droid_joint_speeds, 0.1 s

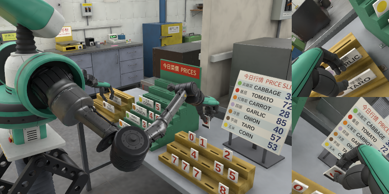R joints 28 59 -16 102 45 -58 23, 580 -371 218, 23 0 -97, 97 -1 23, 2, tips 15 39 125, 24 55 126, 6 55 125, -10 41 57, -22 41 52. L joints 10 59 -16 115 32 -53 36, 515 312 135, 20 0 -98, -98 2 -20, 19, tips 15 -30 124, 24 -64 125, 6 -64 126, -10 -40 66, -21 -39 60. Torso joints 285. Base. Camera -191 -930 662, 59 73 -35, 77 -64 -3

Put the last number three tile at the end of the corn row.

[0.32, -0.52, -0.40, 0.18, -0.65, -0.40, 0.41, 1.00, 0.000, 0.000, 0.000, 0.000, 0.000, 0.000, 0.000, 0.000, 0.000, 0.000, 0.000, 0.000, 0.000, 0.000, 0.000, -0.03, 0.00, 0.01, -0.03, -0.01, 0.06, -0.01, 0.81, 0.000, 0.000, 0.000, 0.000, 0.000, 0.000, 0.000, 0.000, 0.000, 0.000, 0.000, 0.000, 0.000, 0.000, 0.000, 0.000, 0.000, 0.000, 0.00]
